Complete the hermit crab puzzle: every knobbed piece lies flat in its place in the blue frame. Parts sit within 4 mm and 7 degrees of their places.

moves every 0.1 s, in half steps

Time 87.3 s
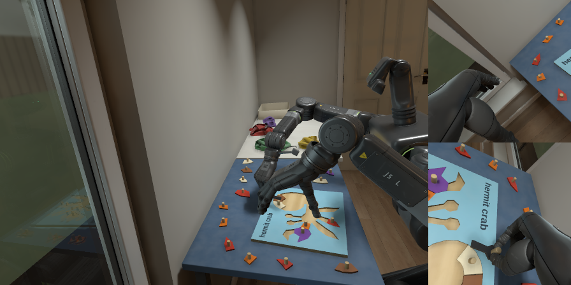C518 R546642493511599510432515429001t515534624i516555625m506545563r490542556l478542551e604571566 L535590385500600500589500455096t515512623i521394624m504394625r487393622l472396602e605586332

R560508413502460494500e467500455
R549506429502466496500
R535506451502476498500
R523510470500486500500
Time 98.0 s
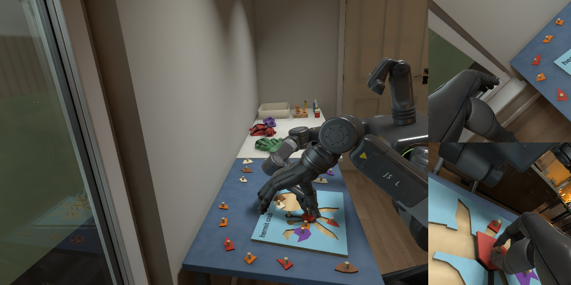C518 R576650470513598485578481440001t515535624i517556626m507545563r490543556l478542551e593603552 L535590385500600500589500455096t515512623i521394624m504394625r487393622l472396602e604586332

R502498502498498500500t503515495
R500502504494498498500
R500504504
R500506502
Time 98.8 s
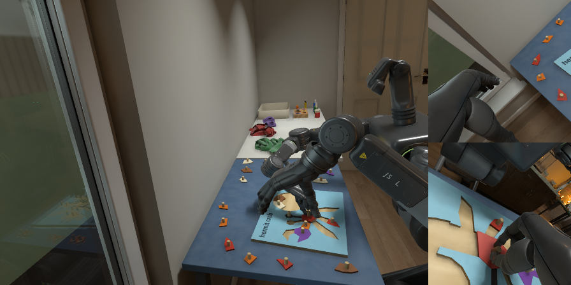C518 R575652471512598484578481441001t516535624i517557626m507545563r490543556l478542551e593605552 L535590385500600500589500455096t515512623i521394624m504394625r487393622l472396602e604586332

R506504496516500514500
R506506496518500514500
R506506496514500510500
R504502498508500506500
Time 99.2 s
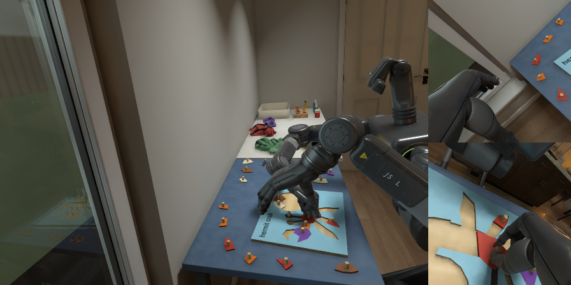C518 R576654470503600495579494440001t516535624i517556626m507545563r490543556l478542551e592600550 L535590385500600500589500455096t515512623i521394624m504394625r487393622l472396602e605586332

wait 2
Rt502511497i501488496
R502500502t500504499i500496499
Rt500499500i500501500
Rt500499500
R502498500t500498500i500501500
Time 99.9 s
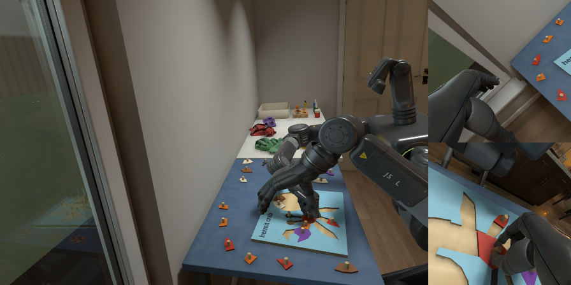C518 R576654470503600496579495439003t515534624i516558626m507545563r490543556l478542551e592599550 L535590385500600500589500455096t515512623i521394624m504394625r487393622l472396602e605586332

R502492500t500497500i500502500
R502482500t501494500i500507499m500500502r500499501l500499501
R504474502t500494500i499508499r500499502
R506464512500506500500t500497500i499505500m500499507r500498506l501498505
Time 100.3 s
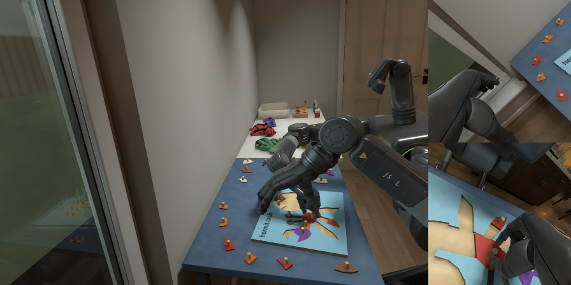C518 R576650471503600496579495439012t515528624i516565625m507545565r490542558l478540552e591598550 L535590385500600500589500455096t515512623i521394624m504394625r487393622l472396602e605586332

R507460526500516500500m500497506r500499504l501499504
R509468552500534500500m500498505l501498504e535476569
R514482576500550500500m500500502r500498503l501499503e560478597
R518488598502564500500m500500502r500498503e586482614
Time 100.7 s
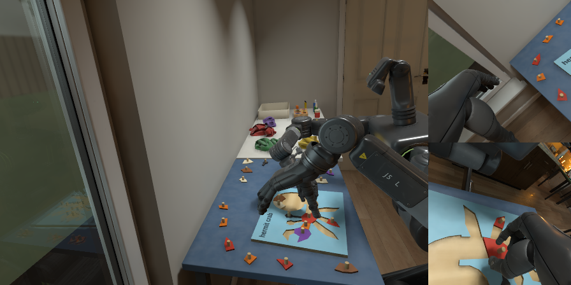C518 R578645483501600496559496419012t515528624i515566626m507543571r490540563l479538557e599593564 L535590385500600500589500455096t515512623i521394624m504394625r487393622l472396602e604586332

R520488608502572500500m499500502r500499503e610482618
R522490612502576500500m499500502l500500501e626484611
R520492612502576500500m500501502e634484595
R520496612502576500500r500501501l500501501e640488577
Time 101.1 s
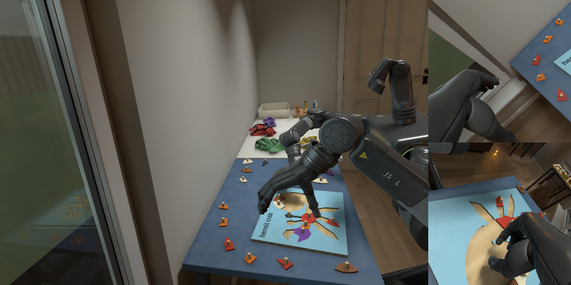C518 R582643507499600497506497400012t515528624i515566626m506543573r490539565l479538559e625590587 L535590385500600500589500455096t515512623i521394624m504394625r487393622l472396602e605586332

R520498614502576500500r500501501e643490559
R520500612502576498500m500500501
R520504614502576498500
R520504614502576498500
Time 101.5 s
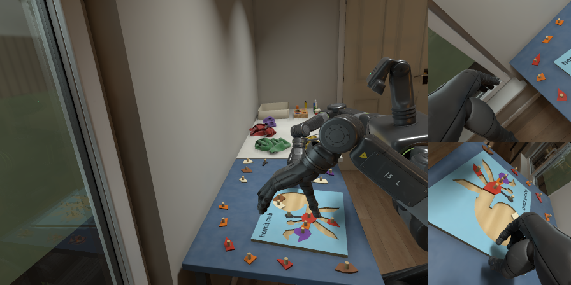C518 R586644531498600499451498413012t515528624i515566626m507543574r490540566l479539559e656589597 L535590385500600500589500455096t515512623i521394624m504394625r487393622l472396602e605586332

R520506610502574498500
R518508598502566498500
R514508584502556498500
R509508556502540500500
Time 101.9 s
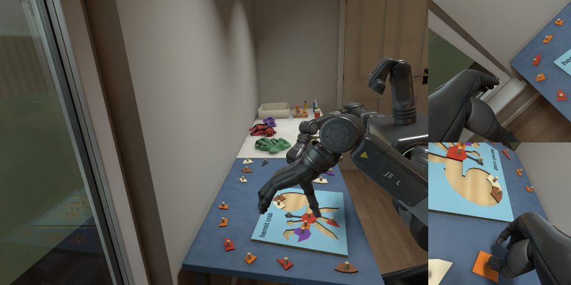C518 R590645551500600500417500443012t515528624i515566626m507543574r490540566l479539559e678590597 L535590385500600500589500455096t515512623i521394624m504394625r487393622l472396602e605586332

R505510536500526500500
R504516518500512498500
R502520510
R500512502502502500500
